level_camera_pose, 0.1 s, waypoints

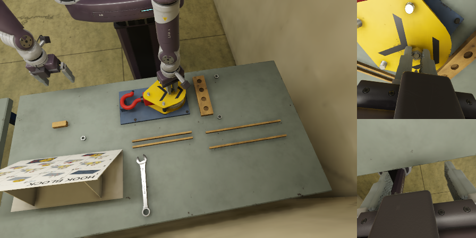R -492 671 465, 0 100 0, -99 0 -16, 94. L -33 715 448, 0 100 -1, 88 1 48, 18. Base. Camera 816, 0 92 40, 100 0 0
R377668366500600500401500484094 L492679362500600499588501548018 B500500500

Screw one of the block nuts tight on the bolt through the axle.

R377668366501600501401501484094 L492679362500600499587501549000
